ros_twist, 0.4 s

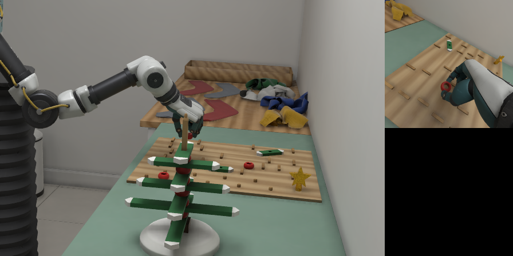R 613 -221 82, 6 34 -94, 99 -16 1, 12, tips 15 28 124, 15 66 125, 6 44 63, -10 41 57, -22 41 51. Base. Camera 300 -1671 513, 21 94 -27, 98 -20 5

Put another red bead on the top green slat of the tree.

twist: {linear: {x: -0.054, y: -0.184, z: 0.124}, angular: {x: 0.00, y: 0.00, z: -0.66}}
gripper: {position: 0.000}
thumb: {thumb_x: 0.000, thumb_y: 0.000, thumb_z: 0.000}
index: {index_x: 0.000, index_y: 0.000, index_z: 0.000}
middle: {middle_x: 0.000, middle_y: 0.000, middle_z: 0.000}
ring: {ring_x: -0.002, ring_y: 0.003, ring_z: -0.003}
little: {little_x: 0.000, little_y: 0.000, little_z: 0.000}
cmd_vel: {linear: {x: 0.000, y: 0.000}, angular: {z: 0.000}}
